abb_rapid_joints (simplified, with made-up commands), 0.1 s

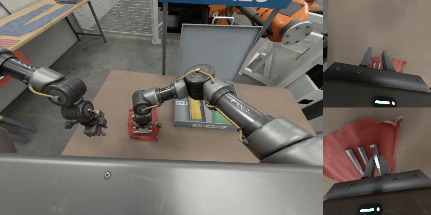R joints 76 -17 -112 88 -66 -13 98, 350 117 840, -1 10 -99, -100 -10 0, 15. L joints 108 41 -143 144 -52 -23 95, 311 308 941, 0 -1 -100, 99 11 0, 29. Torso joints 811. Base. Head 2 58. Camera 119 3 1492, 53 2 -85, 4 -100 0
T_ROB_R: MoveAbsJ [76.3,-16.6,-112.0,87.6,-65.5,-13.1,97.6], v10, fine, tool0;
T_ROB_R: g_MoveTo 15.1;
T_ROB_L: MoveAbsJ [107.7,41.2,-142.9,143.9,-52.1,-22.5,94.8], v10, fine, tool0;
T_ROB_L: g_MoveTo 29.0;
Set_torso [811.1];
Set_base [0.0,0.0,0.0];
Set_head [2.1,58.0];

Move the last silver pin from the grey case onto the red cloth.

T_ROB_R: MoveAbsJ [76.1,-16.5,-112.1,87.6,-65.4,-13.4,97.6], v20, fine, tool0;
T_ROB_R: g_MoveTo 0.0;
Set_head [2.2,58.1];
